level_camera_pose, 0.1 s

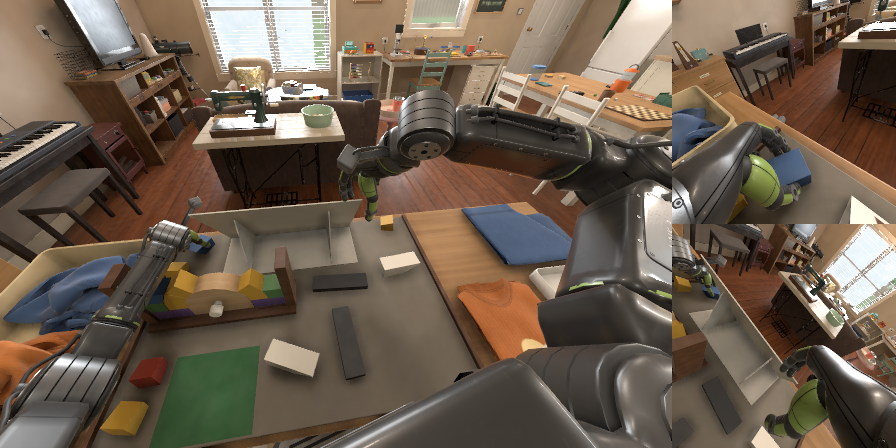R 47 310 367, 0 100 -1, -50 1 87, 63, tips 15 8 124, 24 85 125, 7 86 125, -10 40 66, -21 39 60. L -448 563 476, 15 91 39, 93 0 -36, 43, tips 15 -17 124, 24 -75 125, 6 -75 125, -10 -40 66, -21 -39 60. Base. Head -20 45. Camera 1387, 0 71 71, 100 0 0
R512577342500600499450501587063t500500500i500500500m500500500r500500500l500500500 L388641369515591539593500464043t500500500i500500500m500500500r500500500l500500500 B500500500 E500500

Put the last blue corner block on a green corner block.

Rt500499500i500501500r500500499 L388641369515591539593500464026t501482497i499508499m500507498r500500497l501500497
